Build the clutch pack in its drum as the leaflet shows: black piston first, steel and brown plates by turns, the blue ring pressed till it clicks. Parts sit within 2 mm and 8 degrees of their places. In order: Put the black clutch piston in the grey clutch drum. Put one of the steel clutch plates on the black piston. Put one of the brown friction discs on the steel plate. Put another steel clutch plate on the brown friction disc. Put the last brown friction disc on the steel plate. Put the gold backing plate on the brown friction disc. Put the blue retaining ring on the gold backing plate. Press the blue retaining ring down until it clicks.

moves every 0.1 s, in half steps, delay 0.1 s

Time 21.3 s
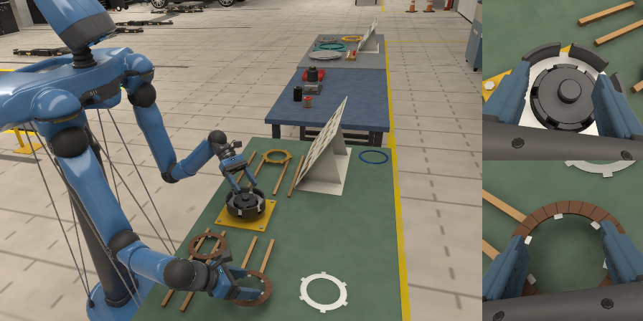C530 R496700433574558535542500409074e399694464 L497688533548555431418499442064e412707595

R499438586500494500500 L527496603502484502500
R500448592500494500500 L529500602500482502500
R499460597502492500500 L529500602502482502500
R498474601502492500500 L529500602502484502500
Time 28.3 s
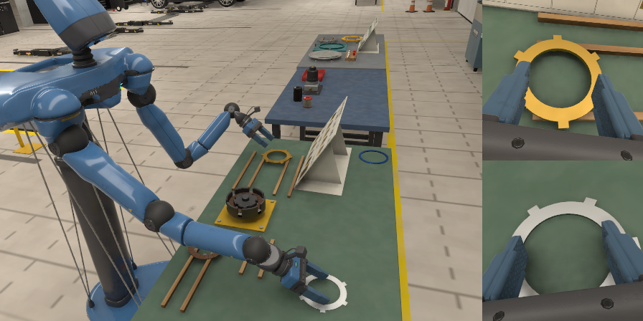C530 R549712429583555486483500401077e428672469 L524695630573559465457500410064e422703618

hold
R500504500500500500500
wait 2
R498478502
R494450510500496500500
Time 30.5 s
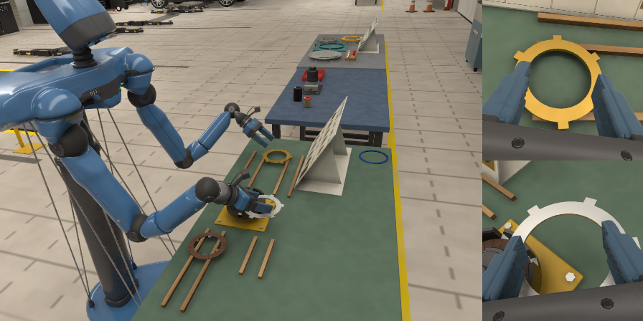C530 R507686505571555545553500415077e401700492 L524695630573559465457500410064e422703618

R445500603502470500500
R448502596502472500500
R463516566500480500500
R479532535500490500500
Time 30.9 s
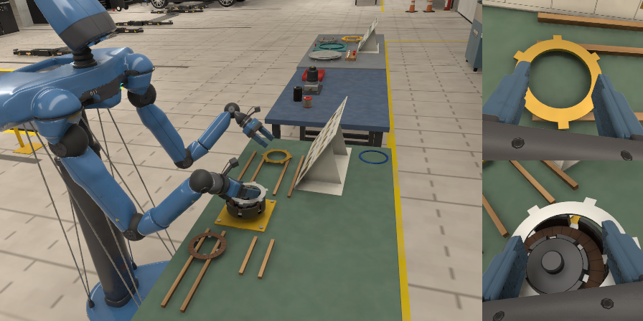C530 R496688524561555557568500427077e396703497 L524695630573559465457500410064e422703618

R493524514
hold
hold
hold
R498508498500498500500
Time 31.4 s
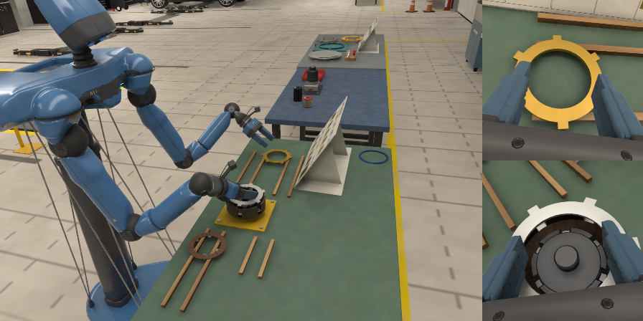C530 R495691526560555558569500428077e394703497 L524695630573559465457500410064e422703618

R498518498
R498522500
R498520500500500500490
R500514500500500500490
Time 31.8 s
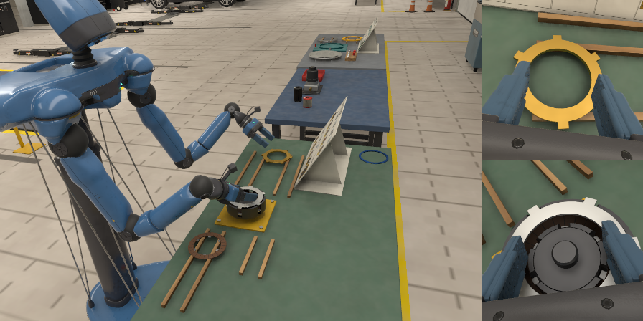C530 R495695526560555559570500429077e392704497 L524695630573559465457500410064e422703618

R500506500500500500490
R498502500500500500490
R498500500500500500497
R500500500
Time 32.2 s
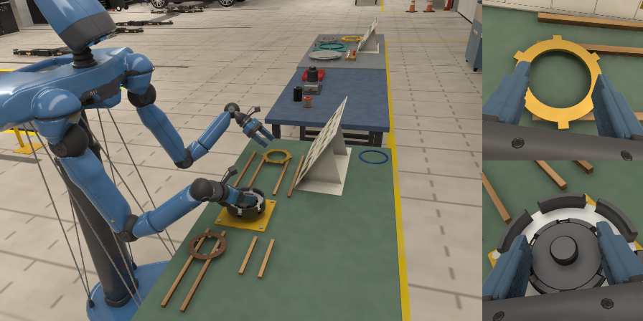C530 R495697526560555559570500429067e391704497 L524695630573559465457500410064e422703618

hold
hold
hold
hold
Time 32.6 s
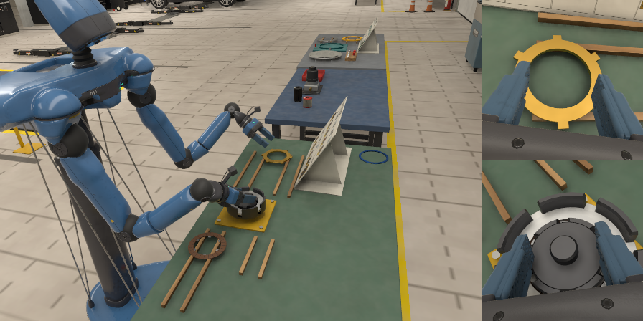C530 R495697526560555559570500429064e391704497 L524695630573559465457500410064e422703618

hold
R497474497
R491452488500502500500
R468458460498508502500
R444476433497514505500
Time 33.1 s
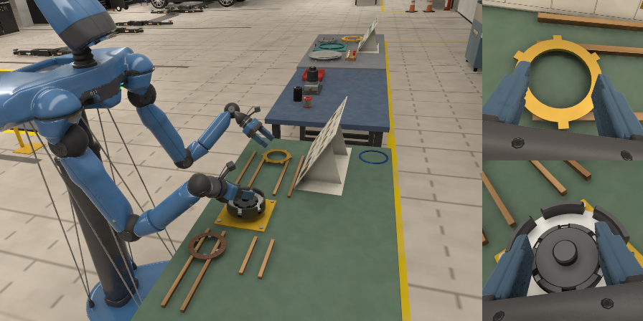C530 R492690522561555557568500427064e392704496 L524695630573559465457500410064e422703618

R431490419497518505500
R428498418497518505500
R430502417497518505500
R432502417497518505500
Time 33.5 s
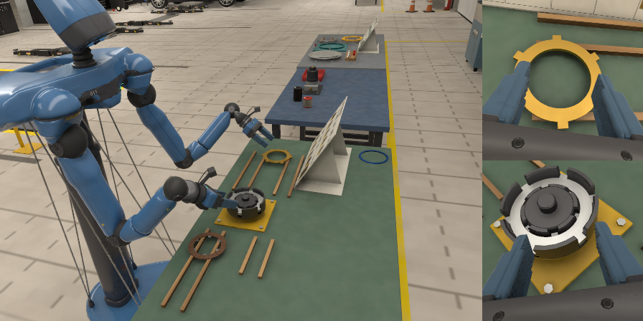C530 R477688504566558547557500418064e381707494 L523695630573559465457500410064e422703618

R432508417497516505500
R432516417497516505500
R432526417497514505500
R433530423497512505500
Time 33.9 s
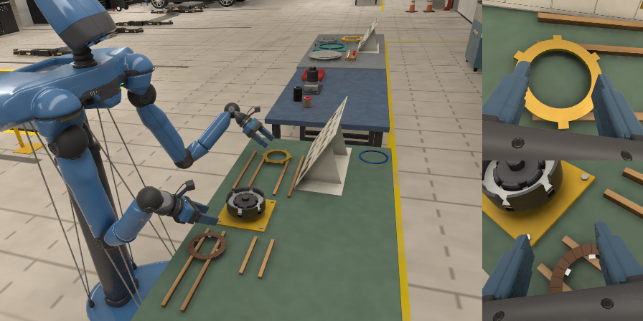C530 R462691485569561538547500412064e370709494 L524695630573559465457500410064e422703618

R447526438499510504500
R464520457498508502500
R483512477
hold
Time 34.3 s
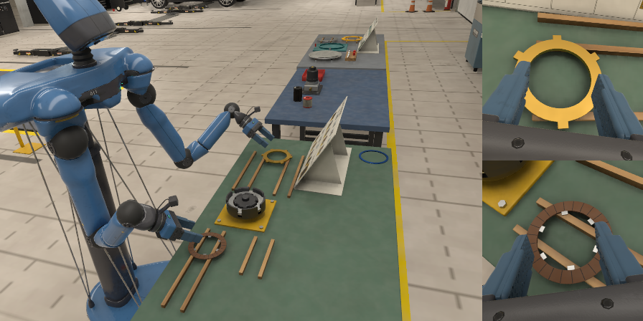C530 R453695475571563533542500409064e365709496 L524695630573559465457500410064e422703618

hold
hold
R509512504
R523526511500502500500
R535538517
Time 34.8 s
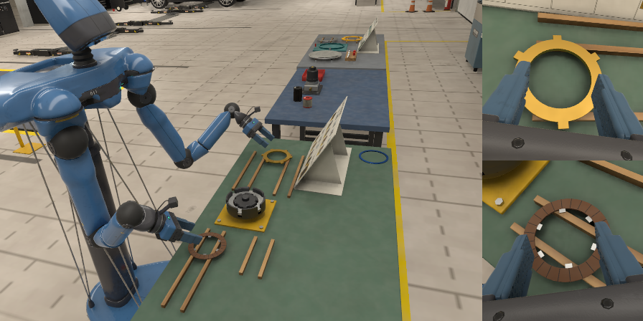C530 R455698476570563533542500409064e365709497 L524695630573559465457500410064e422703618

R539546520
R530548516
R516542509500502500514
R505526503
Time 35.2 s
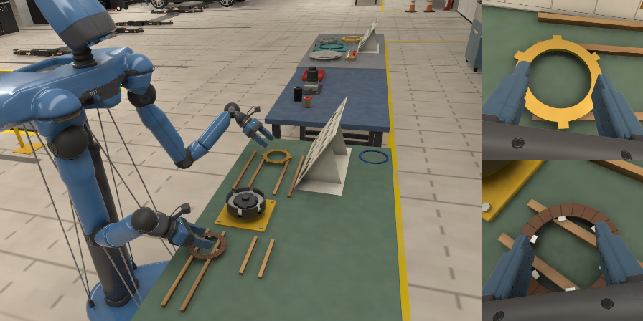C530 R462708480570563532541500409064e362710499 L524695630573559465457500410064e422703618

R500510500
R500502498
R500502498
hold
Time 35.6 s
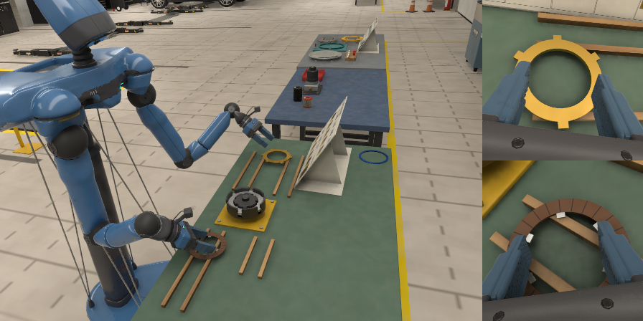C530 R462710480571563532541500409075e361709500 L523695630573559465457500410064e422703618

hold
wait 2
R502478502
R508452506500498500500
R523436530500494500500
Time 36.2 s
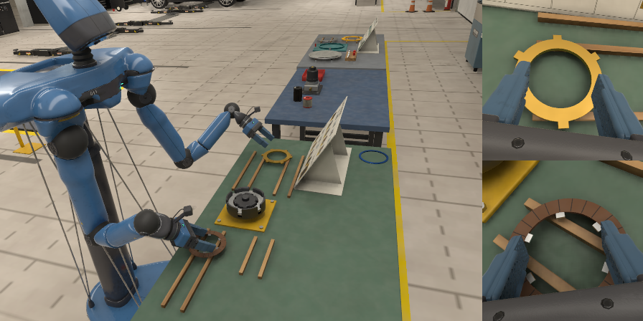C530 R463705480571563532541500409075e364709498 L524695630573559465457500410064e422704618

R539432555500490500500
R548436569500488500500
R554444574500486500500
R557458579500484500500
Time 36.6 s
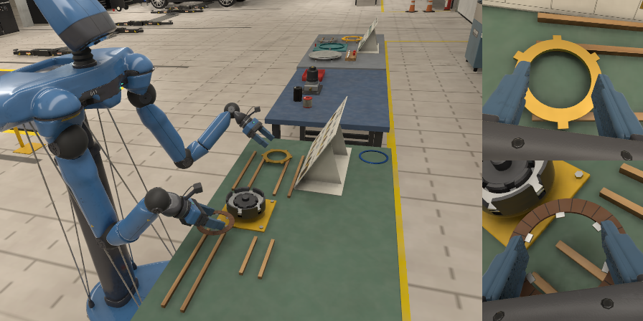C530 R473691494567563538549500413075e378708493 L524695630573559465457500410064e422704618

R558470583500484500500
R560482585500484500500
R562490584500482500500
R562496584502482500500
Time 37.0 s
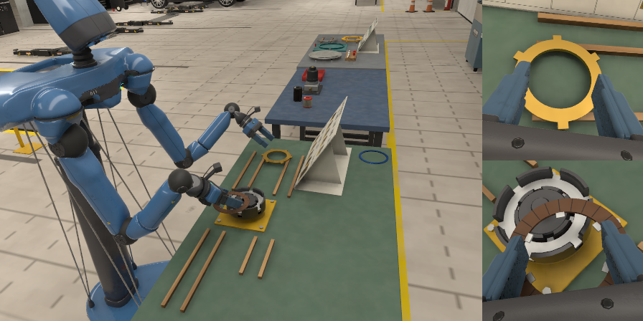C530 R487687513562564546560500420075e393704495 L524695630573559465457500410064e422704618

R557504579502484498500
R539520553500488498500
R518532525
R504524507502498500500
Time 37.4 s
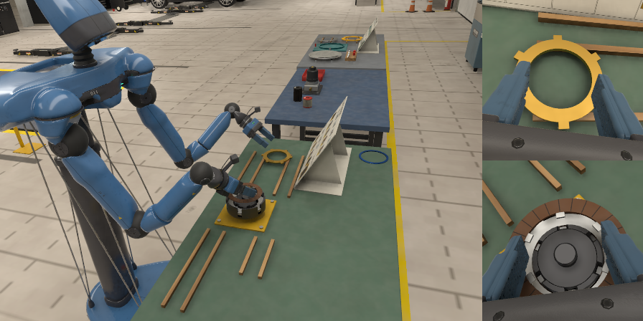C530 R496691526558564551567500425075e398702498 L524695630573559465457500410064e422704618

hold
hold
hold
R500506500 L513512493500502500500
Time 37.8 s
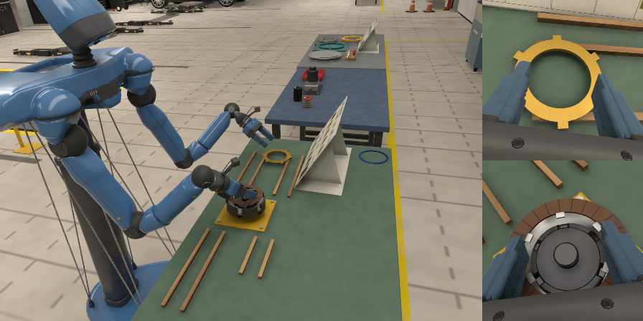C530 R495692526557563552567500426075e397702498 L524695630573559465457500410064e422703618

R500512500 L526526486
R500514498 L536538480500504500500
R500512498 L540546477498506500500
R500510500 L529546483
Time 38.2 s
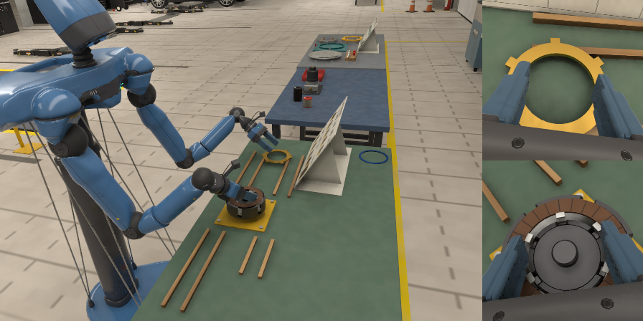C530 R496695526557563552567500426075e396703498 L531703626571559463454499411064e424703617

R500510500500500500490 L513542493500500498514
R498510500 L502526500
R498508500 L500510500
R500502500500500500493 L500502500
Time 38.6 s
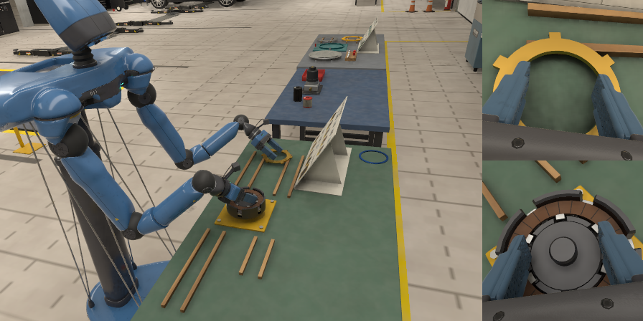C530 R495697526557563552567500426065e395703498 L533709626572559462454500411064e423703616

R500500500
hold
hold
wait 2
R497476497 L499476496
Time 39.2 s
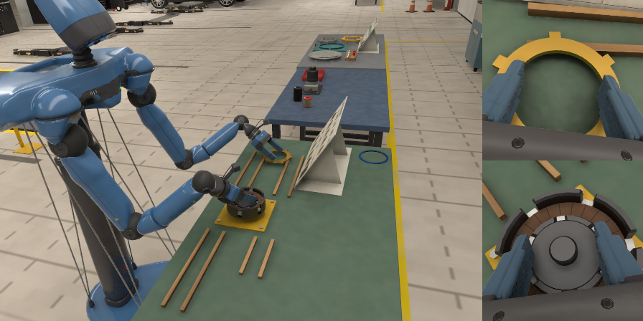C530 R495697526557563552567500426063e395703498 L533710625572559462454500411076e423704616

R492454490500502500531 L495450489500502500500
R474454465500508498500 L485432460500506500500
R451462437501514496500 L472430430500510500500
R439470421503518495500 L466432413500514498500
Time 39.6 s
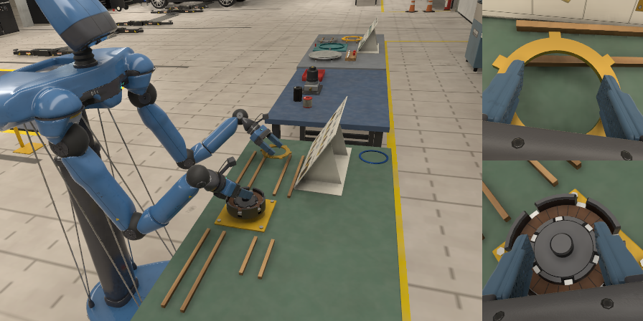C530 R490688518561562548562499422070e394704496 L530698617570559460450499413076e425703615

R436480418503520497500 L465440407500514498500
R437488420502520498500 L464454404500514500500
R439494419502520498500 L463468400500516500500
R439498419501522496500 L461480398500518500500
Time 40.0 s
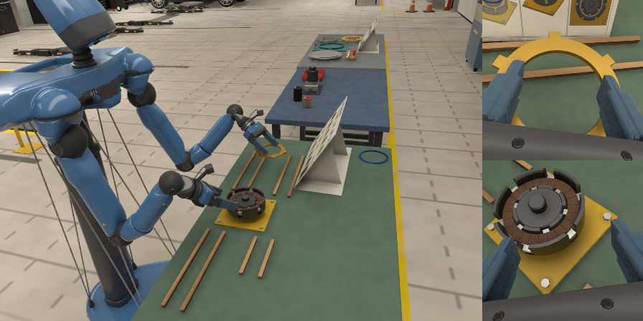C530 R476684500570560539549500413094e382707493 L522687596565559453441500419076e424704610

R439500421501522496500 L460488394500518500500
R451500437502516498500 L458494395498518498500
R466500456502512498500 L458496395498518498500
R483500477 L460498396500518500500
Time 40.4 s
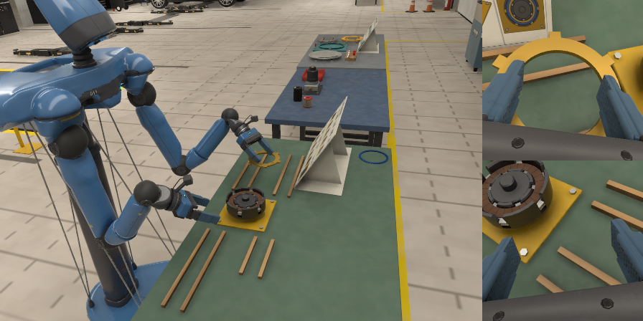C530 R466684486576557531538499407094e372709494 L513686573558559444431500428076e420705604

L462498396500518500500
L460498396498518500500
L460498396498518500500
L458496397500518498500
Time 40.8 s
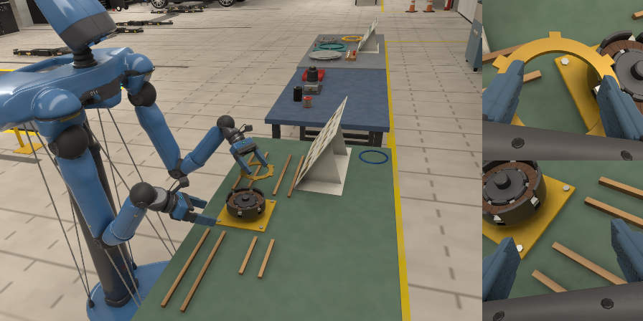C530 R465684485576557530537499407094e372709494 L505686549550559437422499437076e418706598

L458496397500518498500
L461498398498518500500
L464502404498518500500
L475516434500512500500
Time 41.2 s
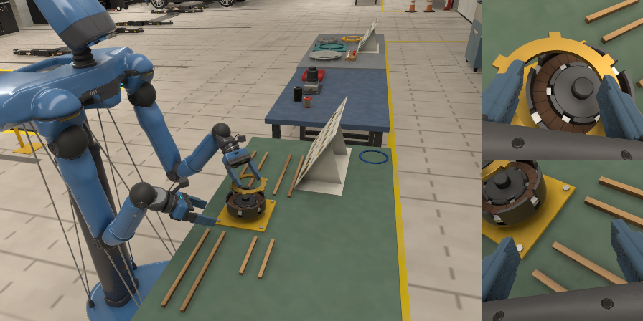C530 R465684485576557530537499407094e372709494 L497687527541559431414500449076e418705592

L487530468500506500500
L494522491
L498506500
hold
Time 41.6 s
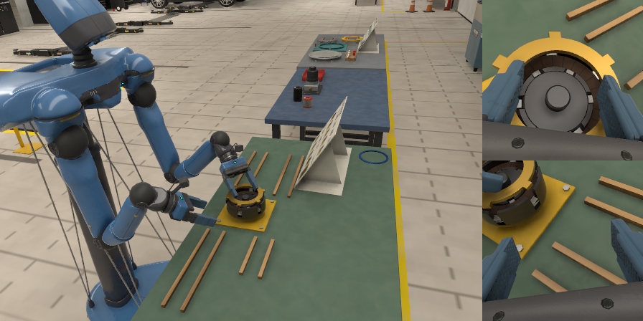C530 R465684486576557530537499407094e372709494 L495691522540559430413500451076e416706592

hold
hold
L498508502
L498518502
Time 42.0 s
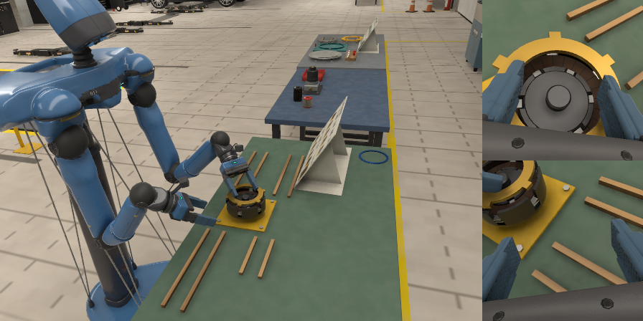C530 R465684485576557530537499407094e372709494 L495692522540559430413500451076e415706592

L498520502
L498516500500500500490
L498512500500500500490
L498506500500500500490
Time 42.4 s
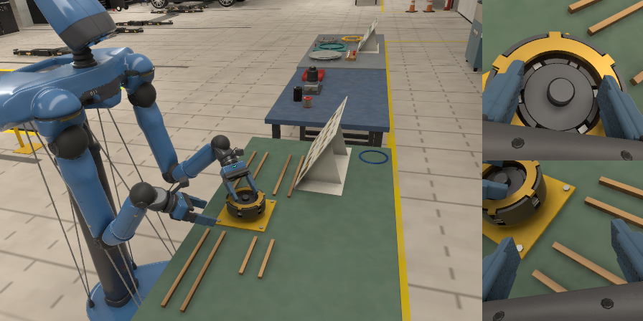C530 R465684485576557530537499407094e372709494 L495696523540559430413500451076e413707593

hold
L500500500500500500497
hold
hold
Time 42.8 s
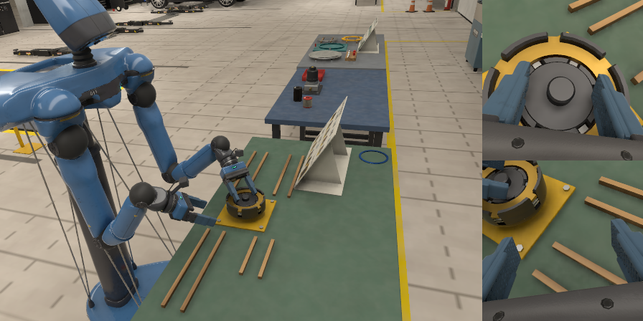C530 R465684485576557530537499407094e372709494 L495696523540559430413500451064e413707593

hold
hold
L500476502
L504450507500498500516
L522434524500496500500
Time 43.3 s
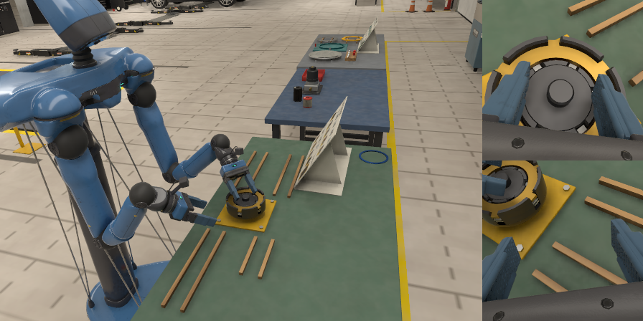C530 R465684485576557530537499407094e372709494 L495691523540559430413500450064e416706592

L540430542500494500500
L551430554500492500500
L557434561498492498500
L557438563500492498500
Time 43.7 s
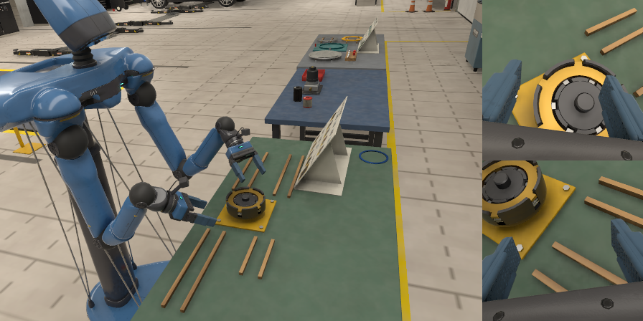C530 R465684485576557530537499407094e372709494 L506676535544558432416500446080e429701591

L557438561500492500500
L557438561500492500500
L557438563500490500500
L557438563500490500500
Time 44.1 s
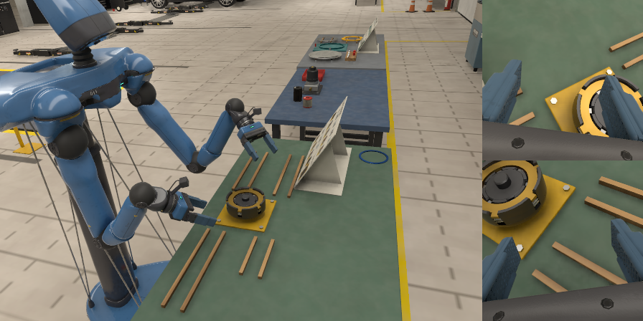C530 R465684485576557530537499407094e372709494 L518662549548558435420500440080e445693594

L557438561500490498500
L557438561500492498500
L557438561500492500500
L557436561500490500500
